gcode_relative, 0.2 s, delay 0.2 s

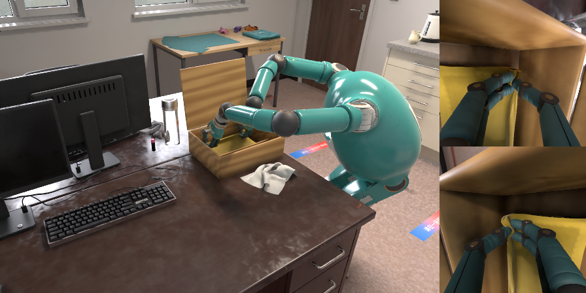R 541 7 39, 21 -47 -86, -58 65 -50, 0, tips 0 -10 146, 12 4 147, -12 4 146. L 698 138 42, 44 -27 -85, 56 -66 50, 0, tips 0 7 146, 12 -7 147, -12 -5 146. Base. Camera 472 1444 810, 11 -85 -51, -99 -13 1

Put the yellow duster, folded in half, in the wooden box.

T1 G91 G1 X-1.4 Y1.7 Z0.4
T1 M100 (thumb) 0.0 -17.1 7.2
T1 M100 (index) 0.0 16.7 5.3
T1 M100 (middle) 0.0 16.1 5.0
T2 G91 G1 X-0.8 Y1.6 Z1.0
T2 M100 (thumb) 0.0 17.7 7.1
T2 M100 (index) 0.0 -15.0 5.0
T2 M100 (middle) 0.0 -15.4 5.5
